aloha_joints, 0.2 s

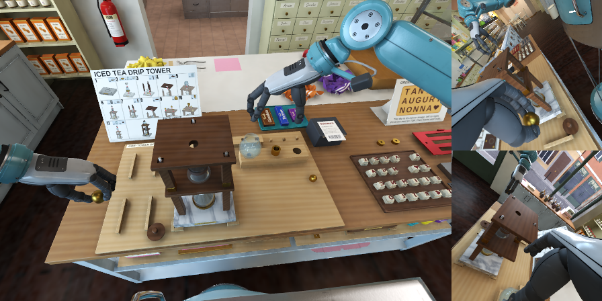R joints 78 49 -63 102 98 -73 -25, 466 -159 1122, 0 0 -100, 26 97 0, 90, tips 15 -7 124, 23 96 127, 7 100 125. L joints 25 75 -26 126 99 -63 -38, 343 254 1037, 1 -3 -100, -27 96 -3, 19, tips 15 -30 123, 23 -64 125, 7 -64 125. Torso joints 389. Base. Camera 118 -7 1440, 63 -6 -78, -10 -100 0
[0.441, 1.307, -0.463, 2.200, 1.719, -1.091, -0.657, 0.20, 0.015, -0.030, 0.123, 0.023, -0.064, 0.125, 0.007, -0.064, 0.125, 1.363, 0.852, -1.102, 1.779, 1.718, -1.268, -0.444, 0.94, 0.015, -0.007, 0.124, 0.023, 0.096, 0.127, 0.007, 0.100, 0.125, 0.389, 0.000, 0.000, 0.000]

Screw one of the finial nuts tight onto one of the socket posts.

[0.622, 1.180, -0.486, 2.224, 1.676, -1.242, -0.491, 0.05, 0.016, -0.040, 0.121, 0.023, -0.059, 0.124, 0.007, -0.059, 0.123, 1.363, 0.852, -1.102, 1.778, 1.719, -1.268, -0.445, 0.94, 0.015, -0.006, 0.124, 0.024, 0.100, 0.125, 0.007, 0.100, 0.125, 0.389, 0.000, 0.000, 0.000]
